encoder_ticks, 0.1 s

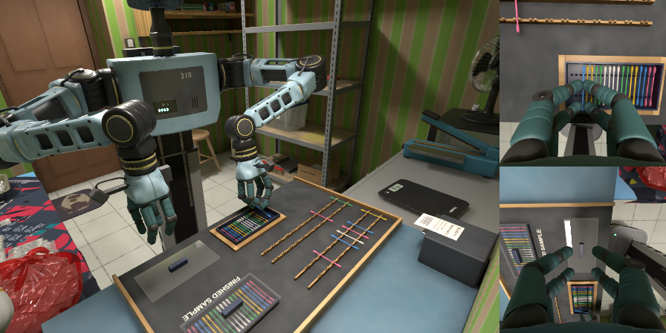R joints 75 45 -71 99 -100 100 40, 490 -192 145, 0 0 -100, -98 -21 0, 26, tips 19 -21 131, 19 21 131, -19 21 131, -19 -21 131. L joints 94 35 -113 122 -116 74 15, 416 103 57, 28 6 -96, 22 -97 0, 0, tips 19 6 131, 19 -7 131, -19 -8 131, -19 8 131. Torso joints 710. Base. Camera 986 -249 492, -78 45 -43, 51 86 -4
2898,2556,1240,3174,915,3181,2499,26,19,-21,131,19,21,131,-19,21,131,-19,-21,131,3118,2447,759,3431,733,2892,2224,0,19,6,131,19,-7,131,-19,-8,131,-19,8,131,710,0,0,2048

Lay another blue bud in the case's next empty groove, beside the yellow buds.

2898,2556,1240,3174,915,3180,2499,26,19,-21,131,19,21,131,-19,21,131,-19,-21,131,3100,2444,752,3416,720,2880,2230,0,19,4,130,19,-3,129,-19,-3,129,-19,3,129,711,0,0,2048
